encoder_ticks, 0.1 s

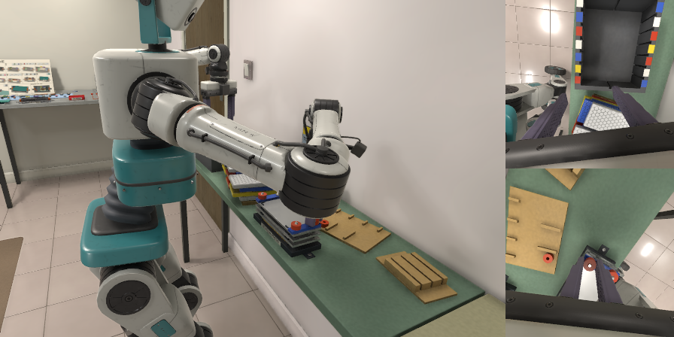R joints 70 56 -72 119 -99 97 121, 392 -239 85, 0 0 -100, -87 -49 0, 24. L joints 92 85 -77 134 101 -101 -19, 301 335 177, 0 0 -100, 94 35 0, 91. Torso joints 345. Base. Camera 1 -863 500, 32 87 -37, 94 -33 2
2845,2688,1234,3402,924,3151,3427,24,3094,3011,1175,3572,3193,900,1831,91,345,0,0,2048

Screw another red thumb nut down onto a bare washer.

2828,2685,1255,3399,919,3161,3752,34,3093,3011,1174,3572,3193,900,1831,91,345,0,0,2048
